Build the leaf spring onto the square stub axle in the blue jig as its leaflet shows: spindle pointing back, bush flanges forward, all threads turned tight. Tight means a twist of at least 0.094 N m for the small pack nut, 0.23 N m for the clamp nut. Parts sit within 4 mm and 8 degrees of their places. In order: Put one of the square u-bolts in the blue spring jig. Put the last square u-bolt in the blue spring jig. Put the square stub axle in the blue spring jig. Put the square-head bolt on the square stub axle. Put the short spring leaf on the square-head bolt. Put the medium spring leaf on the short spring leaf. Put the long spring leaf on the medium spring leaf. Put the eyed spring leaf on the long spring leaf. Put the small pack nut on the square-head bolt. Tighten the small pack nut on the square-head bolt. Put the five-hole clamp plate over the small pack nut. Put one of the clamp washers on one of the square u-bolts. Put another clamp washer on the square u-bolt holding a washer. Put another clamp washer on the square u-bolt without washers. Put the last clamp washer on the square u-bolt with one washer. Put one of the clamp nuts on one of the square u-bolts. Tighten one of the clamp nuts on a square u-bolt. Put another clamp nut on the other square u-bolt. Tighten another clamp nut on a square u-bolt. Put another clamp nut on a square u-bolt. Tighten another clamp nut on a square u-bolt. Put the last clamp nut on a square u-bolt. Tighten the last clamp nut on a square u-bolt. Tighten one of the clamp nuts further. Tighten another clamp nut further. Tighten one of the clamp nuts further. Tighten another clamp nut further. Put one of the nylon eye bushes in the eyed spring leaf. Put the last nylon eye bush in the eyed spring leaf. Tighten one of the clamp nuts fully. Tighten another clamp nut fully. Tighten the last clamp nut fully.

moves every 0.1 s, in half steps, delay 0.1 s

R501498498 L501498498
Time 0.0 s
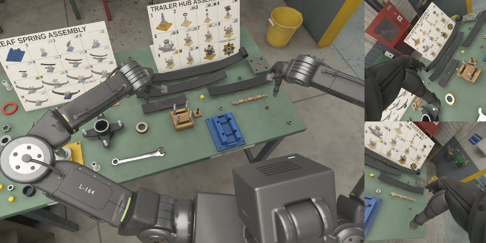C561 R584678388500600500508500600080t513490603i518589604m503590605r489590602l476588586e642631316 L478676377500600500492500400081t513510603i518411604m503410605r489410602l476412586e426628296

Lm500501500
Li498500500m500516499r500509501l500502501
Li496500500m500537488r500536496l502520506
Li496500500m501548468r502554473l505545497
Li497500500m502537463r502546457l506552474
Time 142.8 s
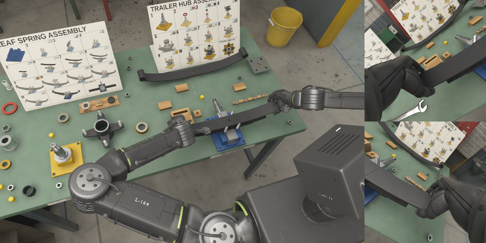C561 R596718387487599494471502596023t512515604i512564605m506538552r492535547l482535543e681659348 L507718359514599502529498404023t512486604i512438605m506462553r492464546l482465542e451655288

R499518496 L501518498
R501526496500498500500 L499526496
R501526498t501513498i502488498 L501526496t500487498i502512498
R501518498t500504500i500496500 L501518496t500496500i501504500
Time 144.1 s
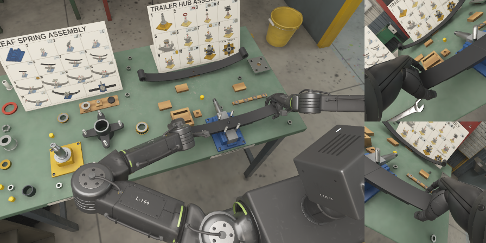C561 R596724387487599494470502595034t512507604i512572605m506537555r492534549l481535544e681662349 L507723359514599502529498404035t512494605i512429605m506463555r492466548l481466544e452657289

Rm500500504r500500502l500500502 Ll500500501
Rl500500502
Rr500500502 Lm500500501r500500502
Rl501499502 Lr500500502l500500501
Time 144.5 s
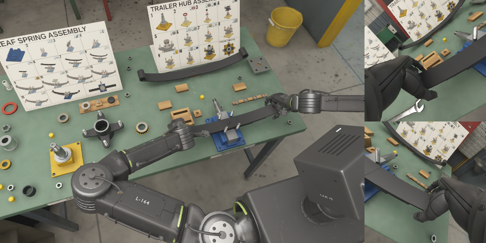C561 R596724387487599494470502595037t512505604i513574605m506536562r492534554l482533549e681662349 L507723359514599502529498404038t513495605i513427605m506463562r492466554l482467547e452657289

Rr500500502 Ll500500501
Rl500500501 Ll500500501
Ll501500502
hold
hold
L500498500500498500500
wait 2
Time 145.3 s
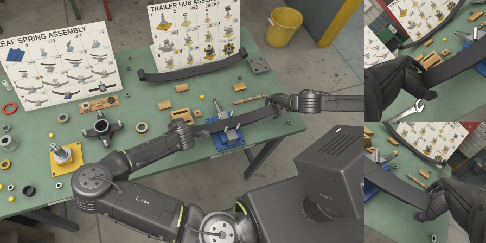C561 R596724387487599494470502595037t512505604i513574605m506536562r492534555l482533550e681662349 L507723359514599502529498404037t513495605i513427605m506464562r492466556l482467550e452657290

hold
R501478498e500486500 L499478497e499484496
R501454498e503478497 L499456497e502476494
R501436498e502474494 L501436498e499468489
R501434496 L501434498e499470489
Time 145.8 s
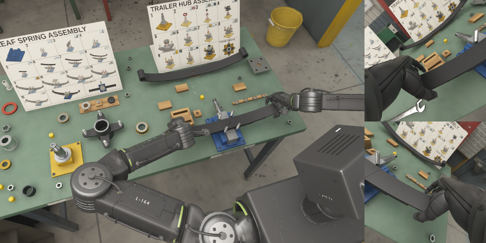C561 R596722387487599494470502595037t512505604i513574605m506536562r492534555l482533550e681660349 L507721360514599502530498405037t513495605i513427605m506464562r492466556l482467550e452655289

R501452498 L501452498
hold
hold
hold
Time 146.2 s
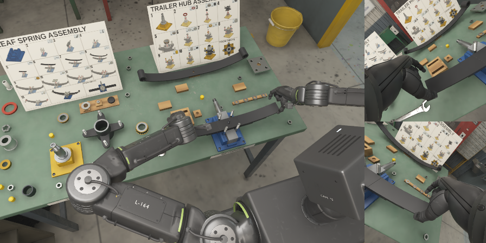C561 R596712387487599494470502595037t512505604i513574605m506536562r492534555l482533550e682656348 L507711359514599502530498405037t513495605i513427605m506464562r492466556l482467550e451651287

hold
B501500500
B508497500
B521493500
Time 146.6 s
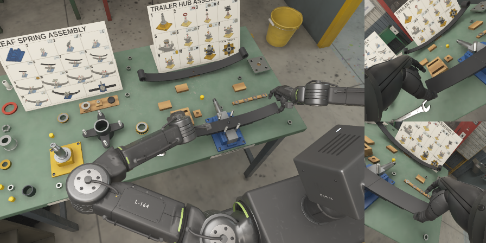C561 R596712387487599494470502595037t512505604i513574605m506536562r492534555l482533550e682656348 L507711360514599502530498405037t513495605i513427605m506464562r492466556l482467550e451651287

B534489501
B540487501
B538487501
B529490500
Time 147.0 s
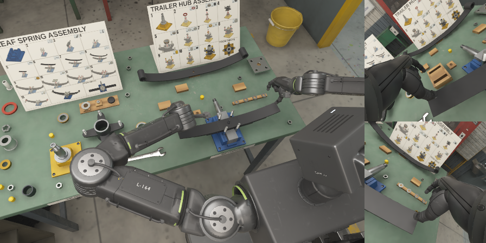C561 R596712400487599494470502595037t512505604i513574605m506536562r492534555l482533550e682656361 L507711373514599502530498405037t513495605i513427605m506464562r492466556l482467550e452651301

B514495500
hold
R498492485
hold
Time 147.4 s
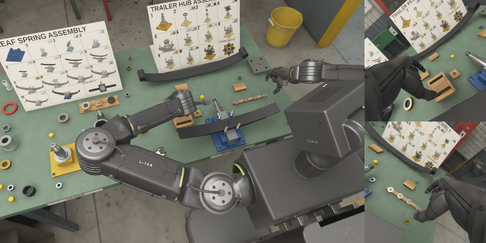C561 R597712410487599493470503595037t512505604i513574605m506536562r492534555l482533550e682656369 L508712382514599501530497405037t513495605i513427605m506464562r492466556l482467550e452651308

hold
hold
hold
L502496494
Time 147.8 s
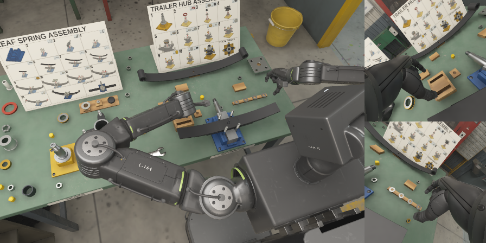C561 R596712408487599493470503595037t512505604i513574605m506536562r492534555l482533550e682656369 L507711381514599502530497405037t513495605i513427605m506464562r492466556l482467550e452651308

hold
hold
hold
R493502521t501499500 L487502515i500499500
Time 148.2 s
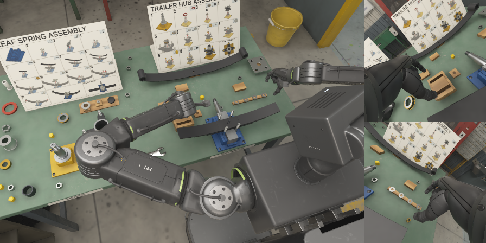C561 R596712408487599494470502595037t512505604i513574605m506536562r492534555l482533550e682656369 L507711380514599502530498405037t513495605i513427605m506464562r492466556l482467550e452651308

R488502544499500502500 L471502531501500498500
R479506573501500504500t500499500 L452504552503500497500
R472508596500500506500 L438506569504500495500
R469508612500500508500e446496546 L427508580504500495500
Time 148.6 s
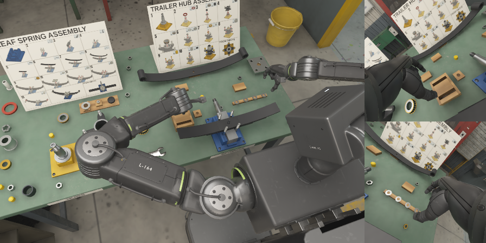C561 R595712415486599493470503595038t513505604i513574605m506536562r492534555l482533550e679656372 L503712385515599502530497405038t513495605i513426605m506464562r492466556l482467550e452652308

R468508620500500508500e439496548 L421508584504500495500
R467508624501502509500e435500547 L420508586504500495500
R467508624502502507500e426510548 L420508588506500495500
R465508623504502508500e418510548 L420508588506498495500
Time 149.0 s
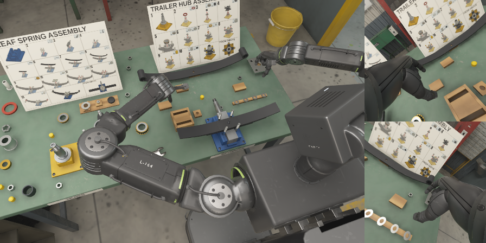C561 R589714436482598491470503595038t512504604i513574605m506536562r492534555l482533550e669656380 L490713400519598503529497404038t513495605i513426605m506464562r492466556l482467550e453653312

R466510621502502507500 L419508590506498495500
R468512614501502509500 L419508590
R473512600 L420508586506500495500e531522562
R480512577505500506500 L427510580e536526566
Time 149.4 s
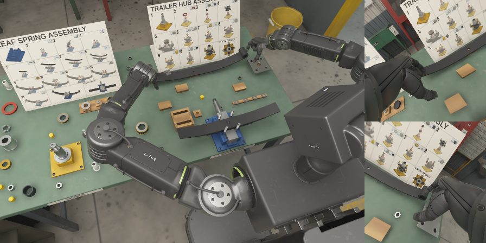C561 R583716457478597491470502595038t512504604i513574605m506536562r492534555l482533550e654658388 L476715417522597505530498404038t513495605i513426605m506464562r492466556l482467550e456655320

R485512554 L436510570505500497500
R493512529503502503500 L454512553
R498508514 L470514537504498499500
L483510520
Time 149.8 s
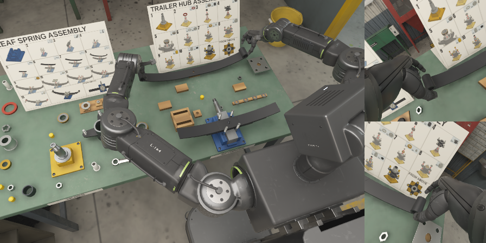C561 R579719469476597492470501595038t512504604i513574605m506536562r492534555l482533550e644663392 L465717430525597506529499404038t513495605i513426605m506464562r492466556l482467550e462660331

L493508508
hold
L501502498500500500500
hold
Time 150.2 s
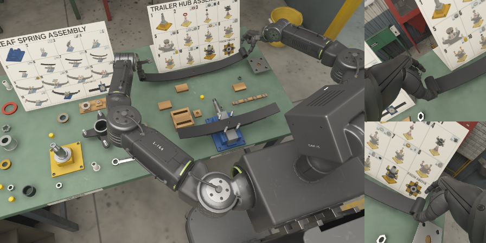C561 R580720470475597492471500596038t512504604i513574605m506536562r492534555l482533550e643663392 L462719433525597508530500405038t513495605i513426605m506464562r492466556l482467550e465663334

hold
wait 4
L503496497
hold
hold
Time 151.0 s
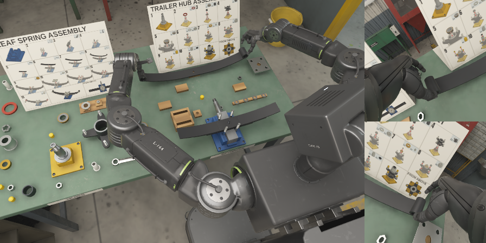C561 R580720470475597492471500596038t512504604i513574605m506536562r492534555l482533550e643663392 L462719433525597507530500405038t513495605i513426605m506464562r492466556l482467550e465663334

L501498496
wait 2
R501512496500498500500 L500512494
R502524494 L499526491
R502534494 L498536493
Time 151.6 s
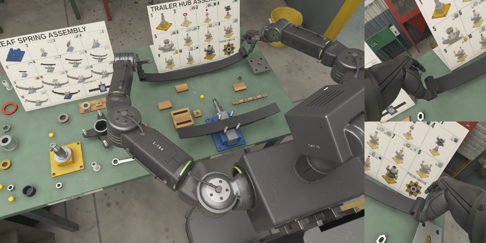C561 R580720470475597492470500596038t512504604i513574605m506536562r492534555l482533550e643663392 L462720433525597507530500405038t513495605i513426605m506464562r492466556l482467550e465663334

R501534496 L499536496
R501530496 L501530496
R501522496 L503522497
R501512496
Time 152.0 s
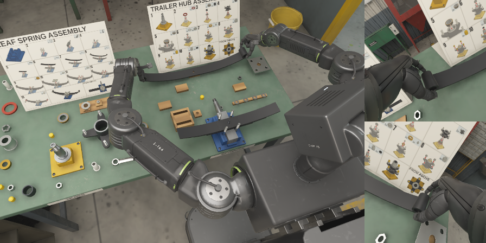C561 R580726469475597492470500595038t512504604i513574605m506536562r492534555l482533550e643667392 L462726432525597507530500405038t513495605i513426605m506464562r492466556l482467550e465666334

hold
hold
Rt500503500i500497500 Lt500498500i500503500
Rt500505500i500495500 Lt500496500i500505500
Ri500495500 Lt500496500i500505500
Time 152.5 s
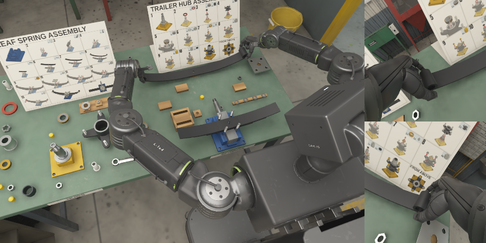C561 R580728469475597492470500595036t512505604i513572605m506536562r492534555l482533550e642668392 L462728432525597507530500405037t513495605i513427605m506464562r492466556l482467550e465667334

Rt500504500i500495500 Lt500496500i500505500
Rt500504500i500495500 Lt500496500i500505500
Rt500504500i500495500 Lt500496500i500505500
Rt500504500i500495500 Lt500496500i500505500
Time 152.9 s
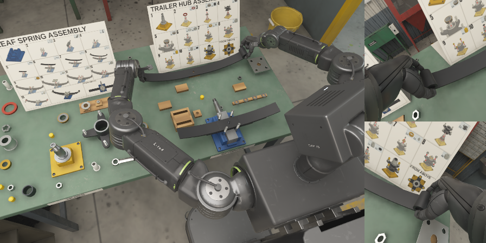C561 R580728469475597492470500595028t513511604i513566605m506536562r492534555l482533550e642668392 L462728432525597507530500405029t513490605i513434605m506464562r492466556l482467550e465667334

Rt500504500i500495500 Lt500496500i500505500
Rt500504500i500495500 Lt500496500i500505500
Rt500504500i500495500 Lt500496500i500502500
Rt500504500i500501500 Lt499496500i500499500
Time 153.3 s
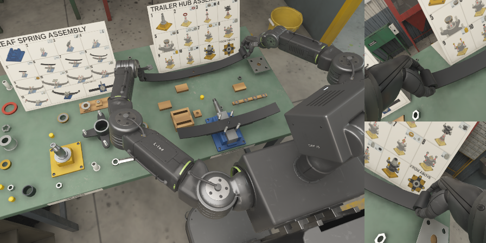C561 R580728469475597492470500595021t513515604i513561605m506536562r492534555l482533550e642668392 L462728432525597507530500405022t513485605i513438605m506464562r492466556l482467550e465667334

Rt500501500i500498500 L501498496t499496500i500499500
Rt501508499i501491498m500500499r500500499l500500499 Lt500497499i501505499
Rt501514497i502483496m500500497r500500497l501500498 Lt501491498i502514497m500500499r500500498l500500499
R501500498t501519495i502480494 Lt501484496i502521495m500500497l500500498
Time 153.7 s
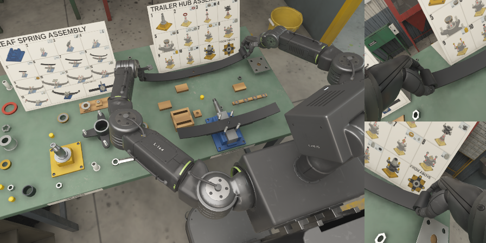C561 R580728469475597492470500595018t513517604i513559605m506536562r492534555l482533550e642668392 L462728432525597507530500405019t513483604i513438605m506464562r492466556l482467550e465667334

Rm500500497l501500498 Lt501482496i502520495r500500497
Rt501519495m500500497r500500498l501500498 Li502517496m500500497l500500498
Rt501518496r500500498 Lt501481495i502515496m500500497r500500498l500500498
Rm500500497r500500498l500500498 Lr500500498
Lt502482496m500500497r500500498l501499498
Rm500500497r499500498l500500498
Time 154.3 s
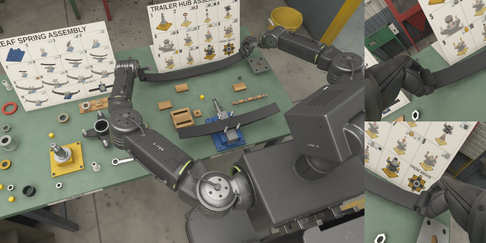C561 R579728469475597492470500595015t513518604i513556604m506536556r492534551l483533546e642668392 L462728432525597507530500405016t513481604i513443604m506463557r492466552l482467546e465667334

R503492497 L501492496i502516496m500500498r500500498l500499498
R503490497 L501490496
R503484497i503484496m500501499r500501498l500501499 L501486496m500499498r499500498l500500498
R503480497 L504480495
R502474494 L504474495
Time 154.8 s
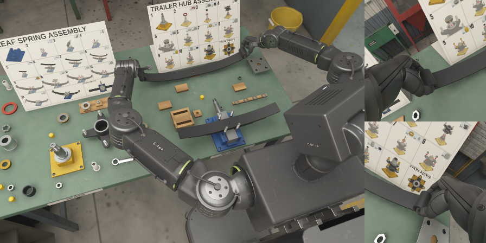C561 R579728469475597492470501595016t513518604i513557604m506537554r491534549l482533545e643668392 L462728433525597507530500405016t514482604i513442605m506463554r492466549l482466544e465667334

R502470494 L502470494r500499499l500499499
R502470494m500501499r500501499l500501499 L502470494
R502470494 L502468494
R502474494 L501474496
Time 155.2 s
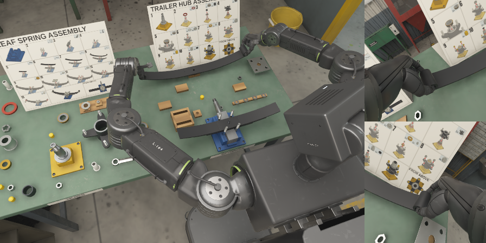C561 R580724469475597492470500595016t513518604i514557604m506537553r492535548l482534544e643666392 L462725432525597507530500405017t514482604i513442605m506462553r492466548l482465543e464665333

R501478496 L501478496
Lt501482495r500499499
hold
R504492495 L502492494
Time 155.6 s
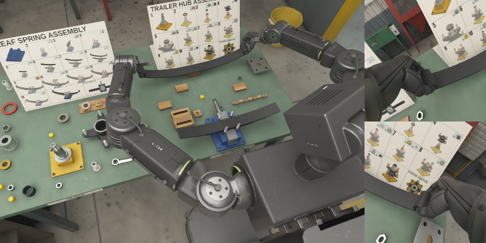C561 R579722470475597492470500595017t513518604i514557604m506538552r492536547l482535543e644665392 L462722433525597507530500405017t514482604i513442605m506462553r492465548l482465543e464664333

hold
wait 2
R505478491 L503476490
R505460485 L505458485e494476494
R509436478 L507436477e488464484
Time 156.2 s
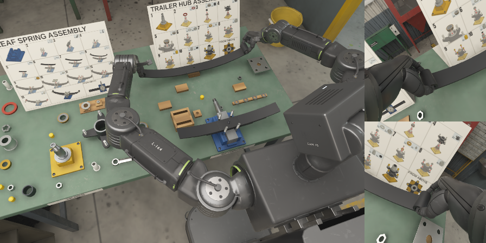C561 R580720469475597492470500595017t513518604i514557604m506538552r492536547l482535543e644664392 L462720432525597507530500405016t514481604i513442605m506462553r492465547l482465543e464664332

R511420472 L509420471e486460479
R512410470e523456493 L510410469e486458477
R510410469e519456491 L510408469e488460479
R508418473e515460492 L508418473e491464481
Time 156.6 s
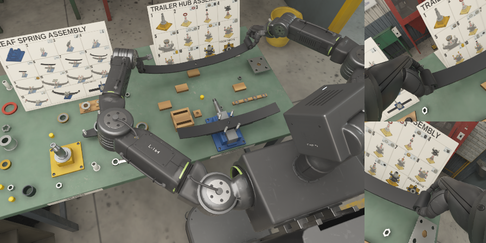C561 R581708465475597492470500595017t513518604i514557604m506538552r492536547l482535543e649658390 L463708428525597508530500405016t514481604i513442605m506462553r492465547l482465543e460657328

R507434477e510474495 L507432477
R507456485e503486499 L505456485
Re498492499 L503474490
hold
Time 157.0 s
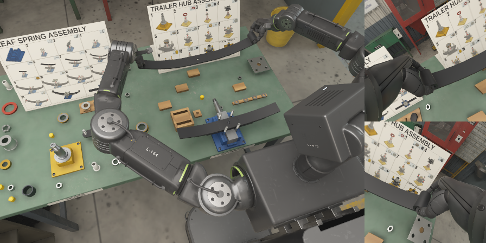C561 R582698462475597492470500595017t513518604i514557604m506538552r492536547l482535543e653652389 L464698425525597508530500405016t514481604i513442605m506462553r492465547l482465543e459651324

L501492496
hold
B499500500
B491503500
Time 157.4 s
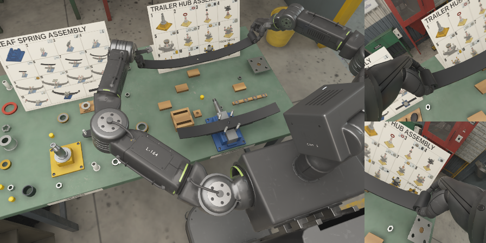C561 R582698462475597492470500595017t513518604i514557604m506538552r492536547l482535543e653652388 L464698425525597507530500405016t514481604i513442605m506462553r492465547l482465543e459651324

B477508500
B463513500
B457515500
B460514501
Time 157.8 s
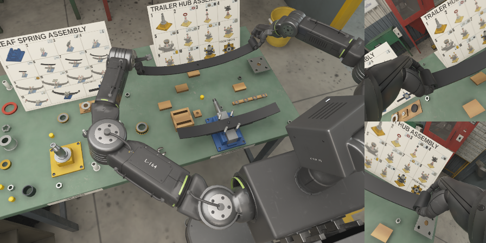C561 R582698451475596492470501595016t513518604i514557604m506538552r492536547l482535543e653652379 L464698414525597507530499405016t514481604i513442605m506462553r492465547l482465543e458651314

Rt502518495r500501500 B471510501
hold
hold
hold
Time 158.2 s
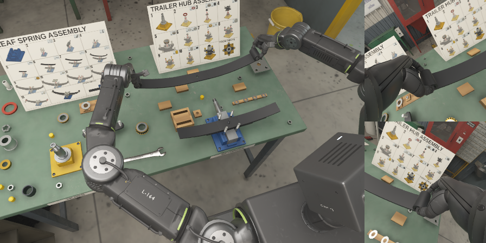C561 R580697438475597492470500595017t514518604i514557604m506538552r492536547l482535543e651652366 L463697400525596508530500405017t514482604i513442605m506462553r492465547l482465543e458651301

hold
hold
hold
hold
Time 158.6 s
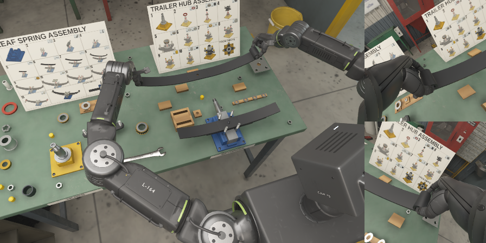C561 R581698440475597492470500595016t514519604i514557604m506538552r492536547l482535543e652652366 L463698403525597508530500405016t514481604i513442605m506462553r492465547l482465543e458651301

hold
hold
hold
hold
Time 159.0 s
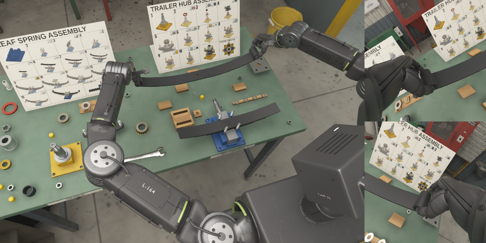C561 R581698441475597492470501595016t514519604i514557604m506538552r492536547l482535543e652652366 L463698403525597507530499405016t514481604i513442605m506462553r492465547l482465543e458651301

hold
hold
R513494479 L512494481
R525496460 L525494462
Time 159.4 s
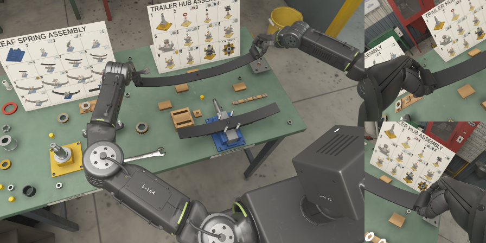C561 R581698440475597492470500595016t514519604i514557604m506538552r492536547l482535543e652652366 L463698403525597508530500405016t514481604i513442605m506462553r492465547l482465543e458651301

R541494435 L541494435
R554492416 L552492416
R561494406 L559492405
R565494401500500500500e584502445 L562496402e478494430
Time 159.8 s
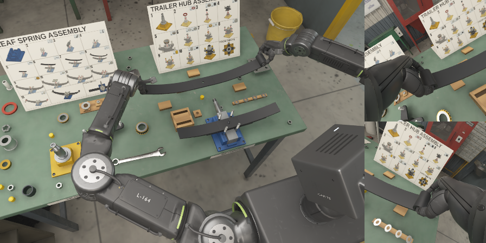C561 R586698431475597492470500595016t514519604i514557604m506538552r492536547l482535543e662652362 L469698394525597508530500405016t513481604i513442605m506462553r492465547l482465543e454650293

R565496401e582504438 L562496402500502500500
R565496401e577508434 L562498402
R563498398e575516429 L563496400
R563498400500500500500e570522425 L562498402
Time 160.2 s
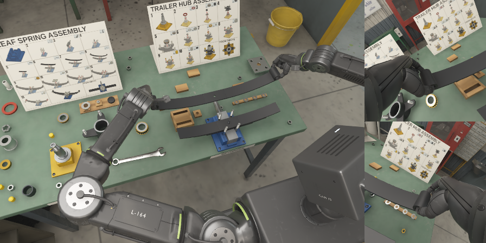C561 R599698412475597493470499596016t514519604i514557604m506538552r492536547l482535543e678653350 L481698375524597509530501405017t514481604i513442605m506462553r492465547l482465543e450650280

R559500405e564524424 L559498407
R554500416e552520428 L554502416501502498500
R542502434 L541504435
R530504453 L528504452
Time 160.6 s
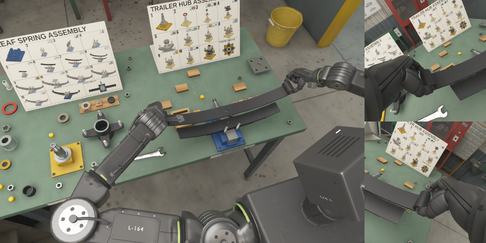C561 R609699396475597494471498596016t514519604i514557604m506538552r492536547l482535543e689657337 L491699360524597509530502404016t514481604i513442605m506462553r492465547l482465543e448652269

R517504472 L515504471
R509502486 L507502483t503482496r500499500
R504500493t500518496 L504500493
hold
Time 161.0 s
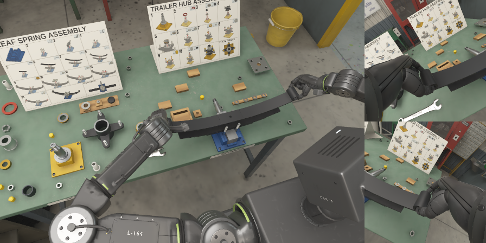C561 R611700392475597493471499596016t514519604i514557604m506538552r492536547l482535543e693659331 L494700355525596509529501404017t514481604i513442605m506462553r492464547l482465543e448654265

L501496496
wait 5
L499496496
hold
hold
L499494497
Lt501482496
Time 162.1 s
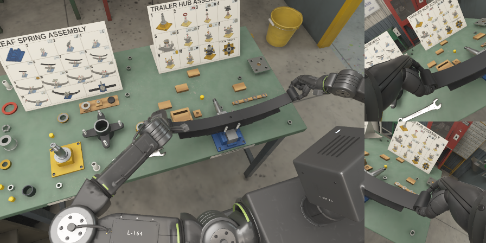C561 R611701392475597493471499596016t513518604i514557604m506538552r492536547l482535543e693659330 L494701355525596509529501404017t515482604i513442605m506462553r492464547l482465543e448654265

hold
R503496499502498501500 L501496496
R503500499504498501500 L501500496502498501500
R503504499 L501504496
R501506496 L499508496
R501508496 L499510496
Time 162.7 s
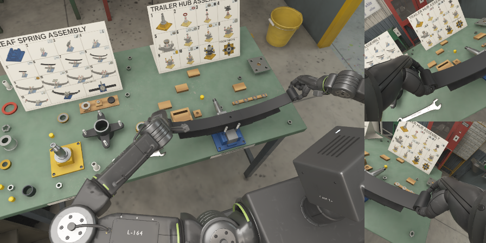C561 R612702392475597494470498595016t513518604i514557604m506538552r492536547l482535543e693659330 L494702355525596510530502405017t514482604i513442605m506462553r492464547l482465543e448654265

R501510496 L499510496
R501510498 L499510496
R503510499 L501510496
R503508499 L501510498
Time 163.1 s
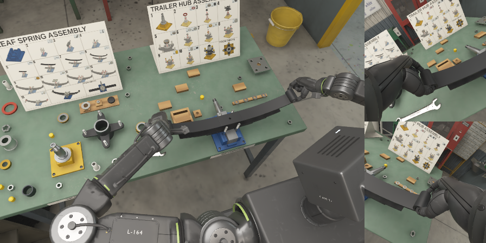C561 R611704392475597494470498595016t513518604i514557604m506538552r492536547l482535543e693660330 L494704355525596510530502405017t514482604i513442605m506462553r492464547l482465543e448655265

R501508496 L499508497
R501506496 L499506497
R501506496 L499504496
L499502496
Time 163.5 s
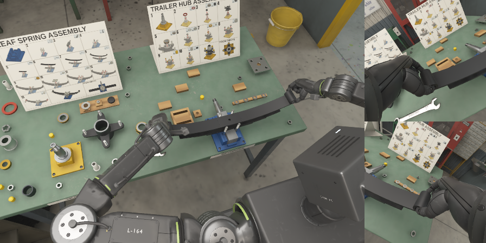C561 R611707392475597494470498595016t513518604i514557604m506538552r492536547l482535543e693660330 L494707355525596510530502405017t514482604i513442605m506462553r492464547l482465543e448656266

R501500498 L499500496
hold
hold
hold
